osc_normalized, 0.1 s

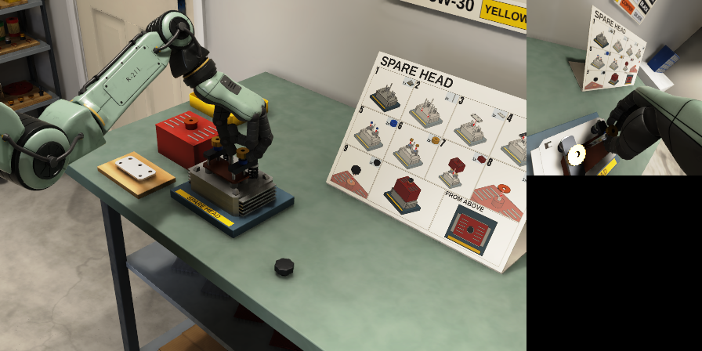R 734 130 143, 0 0 -100, 67 -75 0, 20, tips 20 36 148, 31 75 150, 8 76 150, -13 48 80. Base. Camera 111 -810 785, 49 69 -53, 81 -58 0

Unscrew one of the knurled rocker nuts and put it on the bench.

[-0.002, 0.000, 0.000, 0.004, -0.003, 0.229, 0.97, 0.007, 0.051, -0.026, -0.009, -0.031, -0.013, -0.002, -0.032, -0.014, 0.000, 0.000, 0.000, 0.000, 0.000, 0.000]
